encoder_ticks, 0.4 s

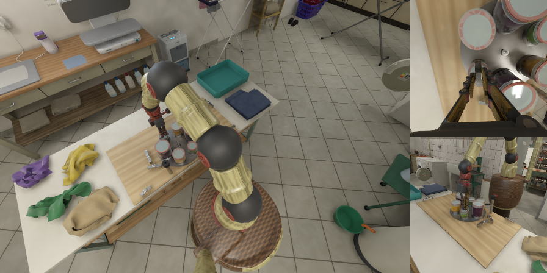R joints -3 34 29 81 0 36 -89, 656 36 116, 0 0 -100, -100 -4 0, 17. Torso joints 327. Camera 36 151 1003, 42 -31 -85, -59 -80 0
2011,2438,2375,2970,2047,2456,1037,17,327

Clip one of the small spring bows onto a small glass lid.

2012,2453,2379,2961,2048,2445,1036,8,327
